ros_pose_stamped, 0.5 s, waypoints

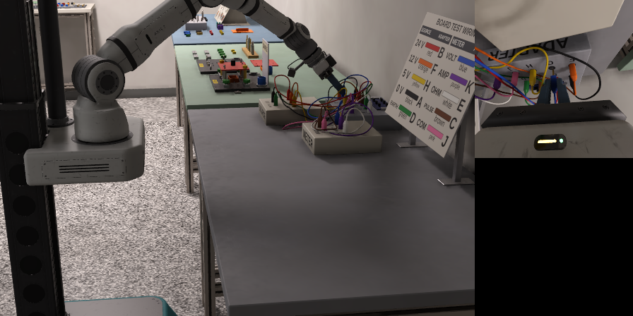R 800 290 94, 65 -10 -76, 15 99 0, 12. Base. Camera 219 -1826 590, 11 94 -32, 99 -12 -1
pose: {position: {x: 0.8004, y: 0.2901, z: 0.0936}, orientation: {x: 0.069, y: 0.935, z: -0.028, w: 0.348}}
gripper: {position: 0.0118}
base: {forward: 0.0000, left: 0.0000, turn_left: 0.000}

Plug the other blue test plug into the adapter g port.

pose: {position: {x: 0.7955, y: 0.2826, z: 0.0956}, orientation: {x: 0.070, y: 0.935, z: -0.029, w: 0.346}}
gripper: {position: 0.0003}
base: {forward: 0.0001, left: 0.0000, turn_left: 0.000}
